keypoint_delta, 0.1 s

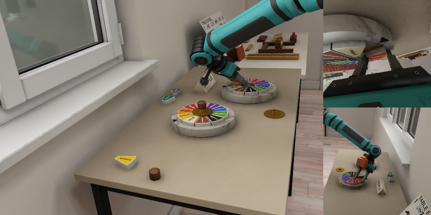R 262 401 1167, 64 68 37, -50 0 87, 53. Camera 447, -4 38 92, 99 10 0

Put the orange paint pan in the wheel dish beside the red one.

R499501500508499487493500513
